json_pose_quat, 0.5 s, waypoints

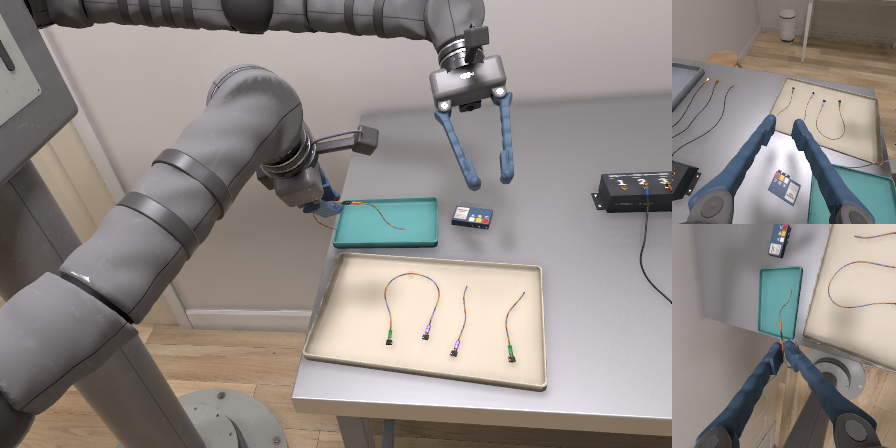R 526 -5 127, 10 52 -85, 21 -84 -49, 1. L 750 16 141, 14 -76 -63, -99 -7 -14, 26. Camera 663 -581 548, -18 77 -61, 98 10 -15
{"right": {"position": [0.526, -0.005, 0.127], "rotation": [0.264, -0.957, -0.091, -0.077], "gripper": 0.001}, "left": {"position": [0.750, 0.016, 0.141], "rotation": [0.242, 0.641, -0.638, 0.353], "gripper": 0.026}}

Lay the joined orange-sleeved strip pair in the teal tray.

{"right": {"position": [0.518, 0.058, 0.117], "rotation": [0.096, -0.979, -0.104, -0.148], "gripper": 0.000}, "left": {"position": [0.781, 0.027, 0.143], "rotation": [0.234, 0.680, -0.588, 0.369], "gripper": 0.027}}
